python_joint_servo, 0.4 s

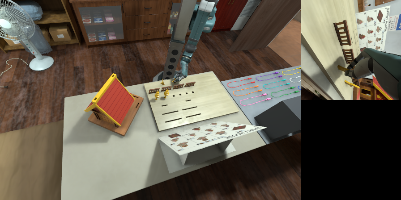R joints 103 51 120 -41 -52, -83 -525 858, -55 -26 -79, 43 -90 0, 0, tips 15 38 125, 16 56 126, 6 44 74. Torso joints 706. Base. Camera -199 -1216 1588, -3 55 -84, 98 18 8
arm.servo_j([1.805, 0.885, 2.087, -0.718, -0.906])
arm.gripper.move(0.000)
arm.move_thumb(0.015, 0.038, 0.125)
arm.move_index(0.016, 0.056, 0.126)
arm.move_middle(0.006, 0.044, 0.074)
torso.move(0.706)
base.move(0.000, 0.000, 0.000)

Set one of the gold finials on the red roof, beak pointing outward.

arm.servo_j([1.805, 0.857, 2.100, -0.703, -0.906])
arm.move_thumb(0.016, 0.048, 0.122)
arm.move_index(0.018, 0.046, 0.123)
arm.move_middle(0.006, 0.044, 0.070)
